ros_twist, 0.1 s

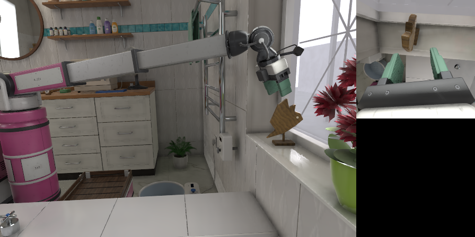R 1097 -411 869, 40 10 -91, 23 -97 0, 54. Camera 743 -1155 943, 1 98 -20, 100 -2 -4

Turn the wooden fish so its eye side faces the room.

twist: {linear: {x: 0.085, y: 0.057, z: -0.014}, angular: {x: -0.04, y: -0.02, z: -0.65}}
gripper: {position: 0.054}
